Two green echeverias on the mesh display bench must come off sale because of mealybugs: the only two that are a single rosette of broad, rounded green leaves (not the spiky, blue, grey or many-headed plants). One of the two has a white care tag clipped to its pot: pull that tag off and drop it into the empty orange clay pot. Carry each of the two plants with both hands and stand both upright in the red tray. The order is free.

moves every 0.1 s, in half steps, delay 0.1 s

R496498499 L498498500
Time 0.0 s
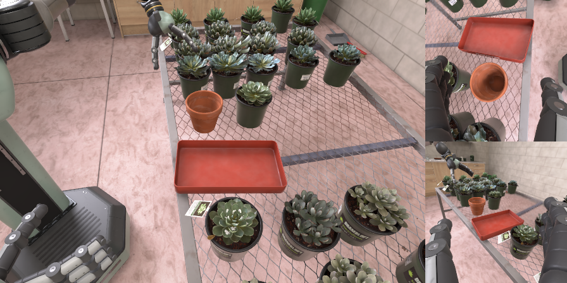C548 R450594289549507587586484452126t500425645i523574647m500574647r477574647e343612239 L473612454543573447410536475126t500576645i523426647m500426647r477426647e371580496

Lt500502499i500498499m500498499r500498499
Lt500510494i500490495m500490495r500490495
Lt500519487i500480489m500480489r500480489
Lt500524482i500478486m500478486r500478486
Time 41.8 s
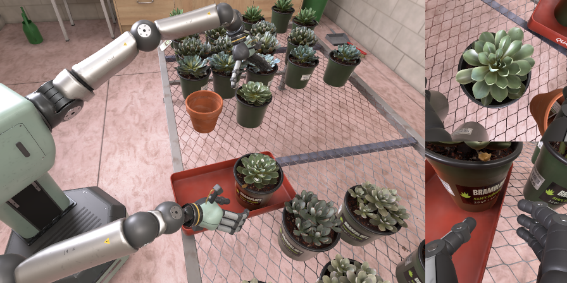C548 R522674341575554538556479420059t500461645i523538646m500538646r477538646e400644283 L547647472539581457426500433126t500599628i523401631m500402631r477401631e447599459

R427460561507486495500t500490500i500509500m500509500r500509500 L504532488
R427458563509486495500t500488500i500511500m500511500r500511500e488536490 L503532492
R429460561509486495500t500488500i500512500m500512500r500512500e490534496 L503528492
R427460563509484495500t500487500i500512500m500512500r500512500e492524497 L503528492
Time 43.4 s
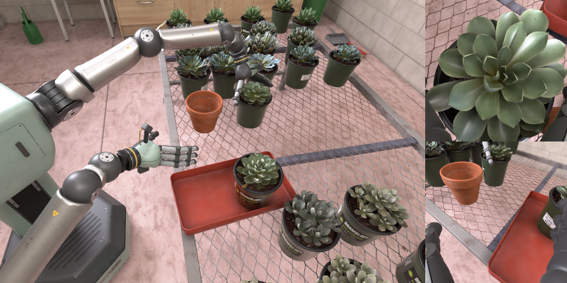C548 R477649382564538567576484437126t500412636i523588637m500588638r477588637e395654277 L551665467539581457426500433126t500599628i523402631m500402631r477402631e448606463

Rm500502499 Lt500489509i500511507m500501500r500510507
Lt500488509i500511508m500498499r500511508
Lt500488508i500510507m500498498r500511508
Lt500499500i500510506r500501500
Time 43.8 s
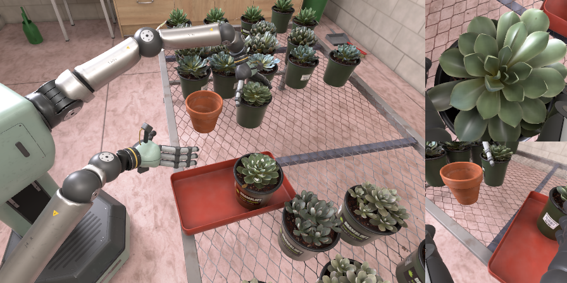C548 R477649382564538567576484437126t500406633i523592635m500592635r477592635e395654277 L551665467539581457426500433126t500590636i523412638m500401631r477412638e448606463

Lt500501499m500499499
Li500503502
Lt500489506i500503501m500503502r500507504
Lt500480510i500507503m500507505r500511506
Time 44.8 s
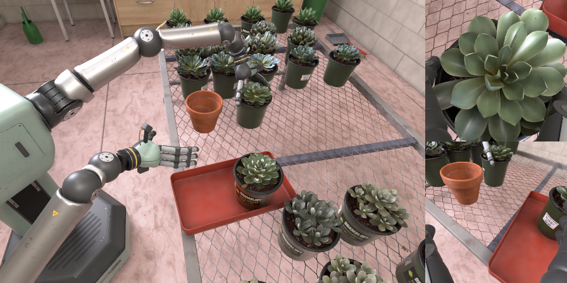C548 R477649382564538567576484437126t500406633i523592635m500592635r477592635e395654277 L551664467539581457426500433126t500588637i523420643m500405634r477415640e448606463

L498500500500502500500
L494500487500504500500
L491500470500508500500
L486500451500514500500
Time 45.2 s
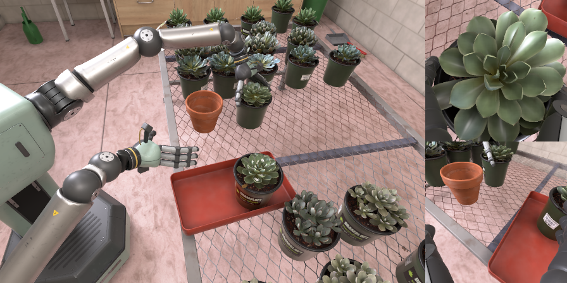C548 R477649382563538567576484437126t500406633i523592635m500592635r477592635e395654277 L551664466538582457425500434126t500587638i523419642m500403633r477415640e448605463

L482500436500516500500i500513505m500506504r500514506
R496498497 L480502428500518500500i500515506m500508505r500516507
L480504424498518502500t500482508i500517507m500510507r500519509
L478506423497518504500
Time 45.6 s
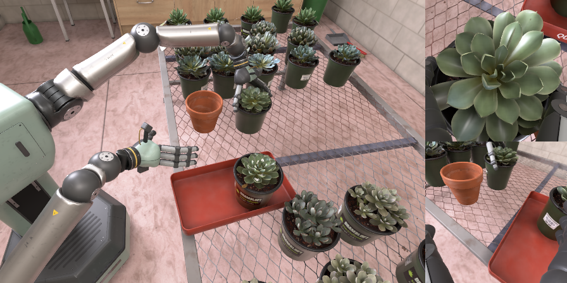C548 R477649382564538567576484437126t500406633i523592635m500592635r477592635e395654277 L548663454534582454418502443126t500584640i523416641m500401631r477412637e446603464

L476508427497518504500t500480508i500515506m500507506r500516508
L471510428495518503500
L468510434493518505500
L460514435495520507500
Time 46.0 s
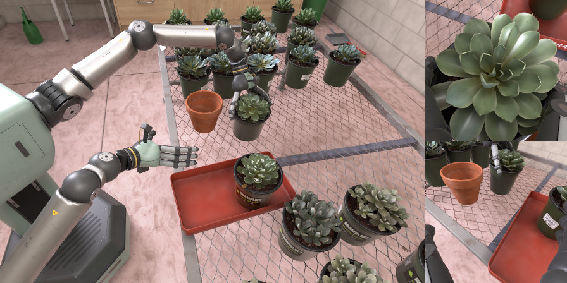C548 R477649382564538567576484437126t500406633i523592635m500592635r477592635e395654277 L544662441530582451412504453126t500582641i523416641m500399629r477410636e444601465

L454516436495520507500
L449518439494518509500
L445520440494518511500
L440522443492520513500
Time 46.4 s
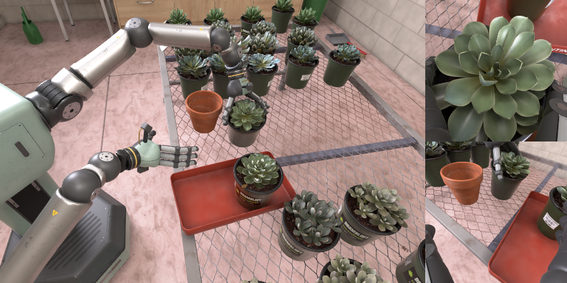C548 R477649382564538567576484437126t500406633i523592635m500592635r477592635e395654277 L537661430526582449407507465126t500580642i523419642m500397628r477408635e441600468

L436524449491520515500
R500500498 L431526452493520515500
L428528456493520517500
L425530461493520519500
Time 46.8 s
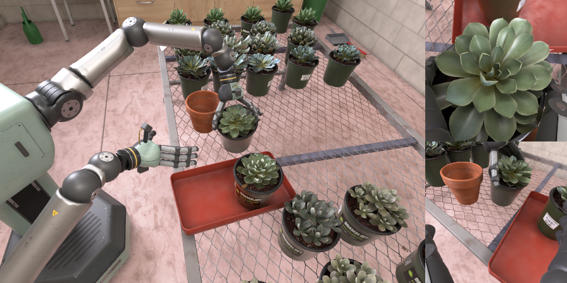C548 R477649382564538567576484437126t500406633i523592635m500592635r477592635e395655277 L528661423521582447403509475126t500578643i523419642m500397628r477408634e437602473

R498498500 L423530465493520517500
L420530468495520517500
L417530472495518519500
L425530475497516520500e497512506
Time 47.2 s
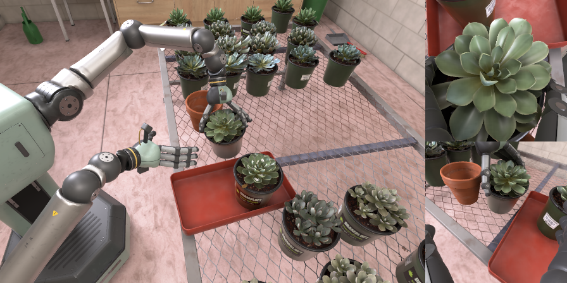C548 R477649382564538567576484437126t500406633i523592635m500592635r477592635e395655277 L515660416514582444401509489126t500577643i523418642m500397628r477408634e433606477

L439532480497514520500
L456530487
hold
hold
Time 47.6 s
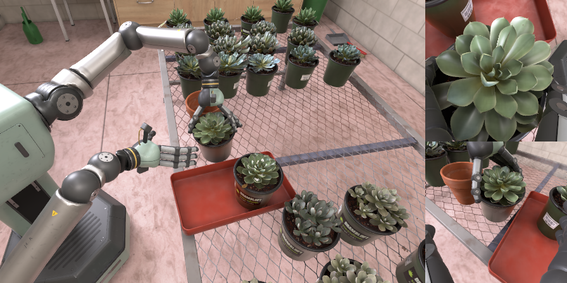C548 R477649382564538567576484437126t500406633i523592635m500592635r477592635e395655277 L507661413507581442400506496126t500579642i523419642m500398629r477409635e431609480

L485526495
Lt500489504i500509504m500508506r500513508
R504502501502498498500 L487520496t500496502i500503502m500502502r500504503
R509504506503498496500t500501501i500499500 L492514499501502506500t500499500i500499500m500499500r500499500
